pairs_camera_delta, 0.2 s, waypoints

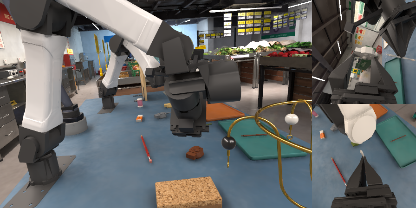R 98 13 514, 27 44 86, 96 -1 -30, 3. L 114 -75 520, 51 7 -85, 6 99 12, 47. Camera 274, -8 -96 -26

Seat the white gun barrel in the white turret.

R: rotation rx=+0.0 ry=+0.1 rz=-0.1 grip=-3 | L: position x=-1 y=+8 z=-1 rotation rx=+0.1 ry=-3.5 rz=-0.4 grip=-2
